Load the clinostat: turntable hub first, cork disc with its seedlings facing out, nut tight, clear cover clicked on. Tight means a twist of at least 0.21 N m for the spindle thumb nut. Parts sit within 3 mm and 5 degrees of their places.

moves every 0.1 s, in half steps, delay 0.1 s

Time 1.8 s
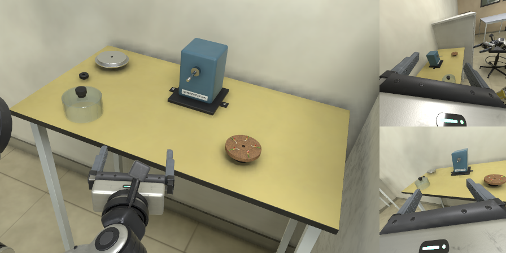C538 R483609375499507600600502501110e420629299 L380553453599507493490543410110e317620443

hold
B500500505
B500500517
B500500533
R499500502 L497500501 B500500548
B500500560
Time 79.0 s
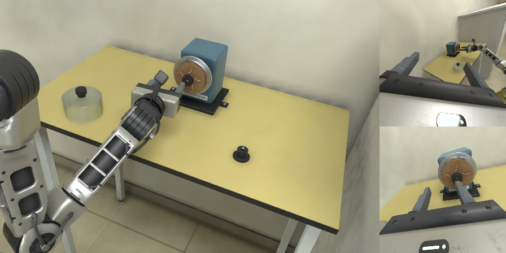C538 R493617454524510596597503475060e437643352 L342553446594507532526543414110e288620412

R438502515477470492500
R438500515477470492500
R437502512477470492500
R438502510477470492500e553492512
R439504508477470492500e554490517
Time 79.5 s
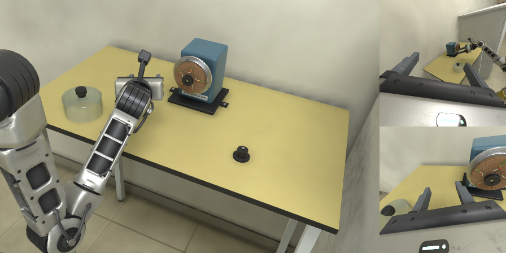C538 R477617458499530595600493503060e448642354 L342553446594507532526543414110e288620412

R440502507477470492500e552488525
R438502506477470492500e551488532
R439504504477470492500
R440504502477472492500
R441504500477470492500
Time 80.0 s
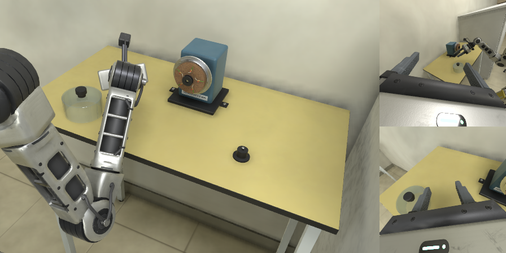C538 R458618459476552582593489535060e464638363 L342553446594507532526543414110e288620412

R443504497477470492500
R446502494477470492500
R446502494477470492500
R447502493476470494500
R448500491478472495500
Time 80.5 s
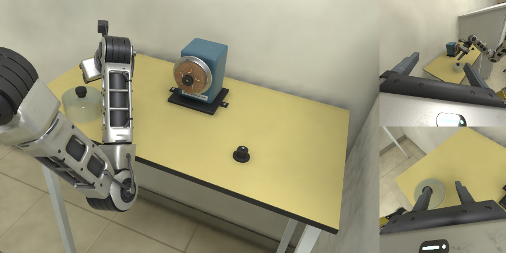C538 R443619458461570560579493560060e472632378 L342553446594507532526543414110e288620412

R454500489480474494500
R464502490485478494500
R477504492488486496500
R487506495495492497500
R494506499498496499500
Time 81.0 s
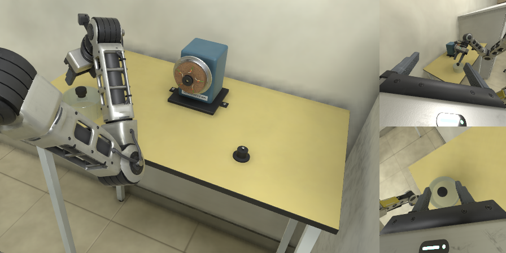C538 R434619456455579541567499574060e472629386 L342553446594507532526543414110e288620412

R498506499
R500504500
hold
hold
hold
R498506499
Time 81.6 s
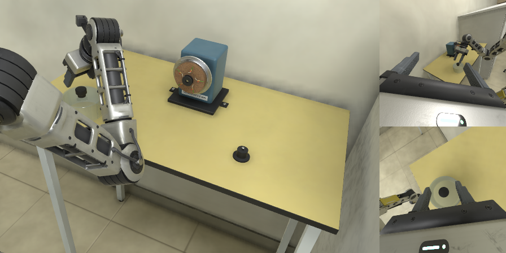C538 R433620456455580540566500576060e472629386 L342553446594507532526543414110e288620412

R499514497
R497520496
R499522497
R499524497
R500522500
